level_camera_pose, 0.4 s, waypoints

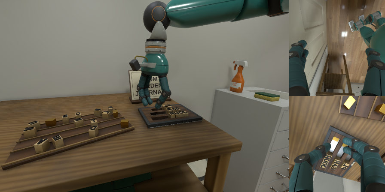R 26 126 370, -3 100 2, -69 -3 73, 26, tips 0 -22 145, 12 21 147, -12 21 147. L -301 -74 -274, -1 100 0, 96 1 27, 126, tips 0 75 145, 12 -74 147, -12 -74 147. Base. Head -46 16. Camera 201, 0 27 96, 100 0 0
R507532342497600502431497573026t500500500i500500500m500500500 L425481182499600500596501527126t500500500i500500500m500500500 B500500500 E500500

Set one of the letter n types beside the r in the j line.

R473530334498600501405498532026m500500501 L425482181
